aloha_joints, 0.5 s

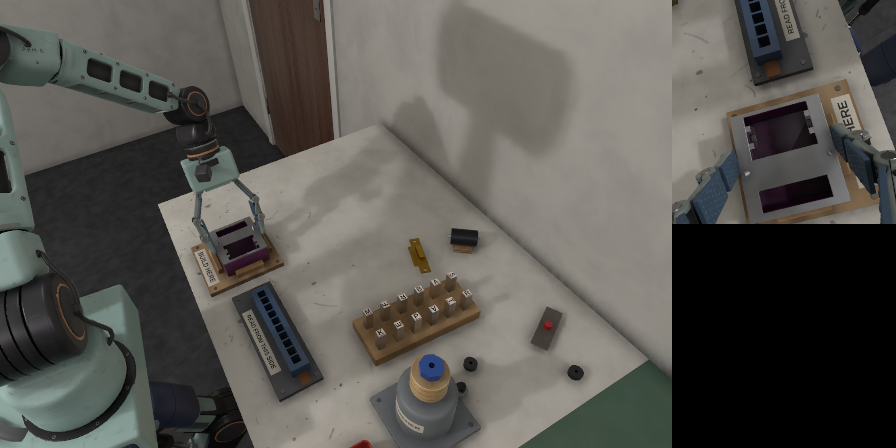R joints -92 49 -46 105 20 57 123, 306 298 69, 5 -40 -91, -100 -8 -1, 97. Torso joints 312. Base. Camera 275 -428 779, 23 66 -71, 92 -39 -6
[-1.600, 0.862, -0.807, 1.826, 0.349, 1.001, 2.155, 0.70, 0.312, 0.000, 0.000, 0.000]

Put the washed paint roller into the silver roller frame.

[-1.605, 0.868, -0.808, 1.827, 0.347, 1.000, 2.161, 0.80, 0.311, 0.000, 0.000, 0.000]
